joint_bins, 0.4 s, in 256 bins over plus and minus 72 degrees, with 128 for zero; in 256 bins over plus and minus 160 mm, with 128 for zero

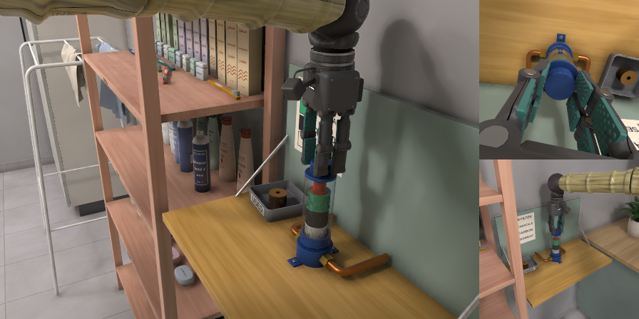R joints 131 43 36 72 -55 -80 -152, 859 -500 195, 0 0 -100, 29 96 0, 33. Torso joints 556. Camera 403 -951 482, 50 76 -42, 84 -55 0

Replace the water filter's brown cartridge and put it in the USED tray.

129 127 125 128 131 130 146 0 128
